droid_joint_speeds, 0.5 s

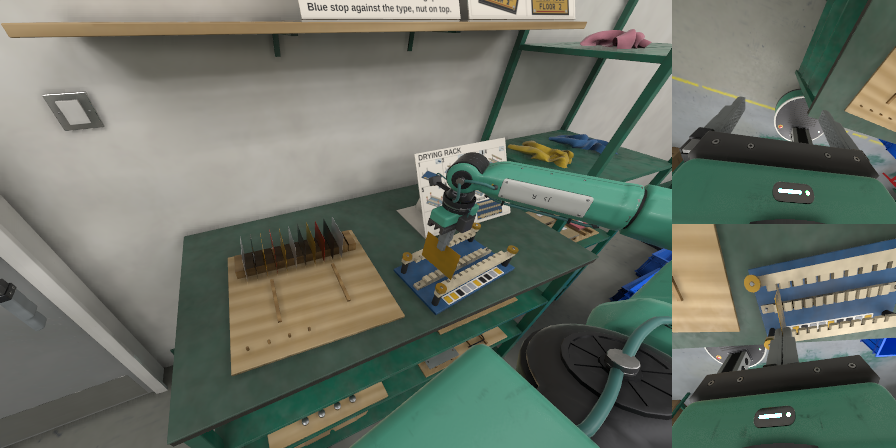R joints 73 97 -76 116 -90 87 22, 402 -547 161, 0 0 -100, -5 -100 0, 0. L joints 98 55 -86 107 97 -98 53, 553 287 264, 0 0 -100, 0 -100 0, 110. Torso joints 622. Base. Head -32 38. Camera 127 -46 625, 67 -41 -62, -53 -85 0

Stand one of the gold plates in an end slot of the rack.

[-0.02, -0.02, -0.02, -0.01, -0.02, -0.03, 0.01, 1.00, 0.00, 0.00, 0.00, 0.00, 0.00, 0.00, 0.00, 0.00, 0.000, 0.000, 0.000, 0.000, 0.00, 0.00]
